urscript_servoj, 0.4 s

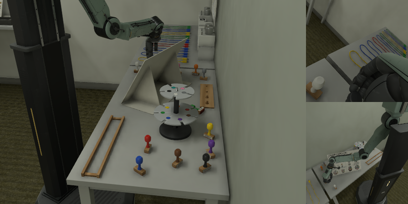R joints -80 22 66 30 -64 -55, 84 608 99, 0 0 -100, -60 80 0, 23, tips 19 34 149, 31 76 150, 9 77 149, -14 51 67. Torso joints 825. Base. Camera 1007 -879 728, -46 75 -47, 86 52 0
servoj([-1.3918, 0.3920, 1.1439, 0.5150, -1.1205, -0.9528])
rq_move(204)
set_thumb([0.019, 0.034, 0.149])
set_index([0.031, 0.076, 0.150])
set_middle([0.009, 0.077, 0.149])
set_ring([-0.014, 0.051, 0.067])
set_torso([0.825])
set_base([0.000, 0.000, 0.0000])

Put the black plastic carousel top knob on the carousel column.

servoj([-1.3225, 0.2880, 1.4104, 0.5092, -1.2605, -0.8717])
rq_move(237)
set_thumb([0.021, 0.046, 0.146])
set_index([0.030, 0.070, 0.148])
set_middle([0.008, 0.072, 0.148])
set_ring([-0.013, 0.051, 0.068])
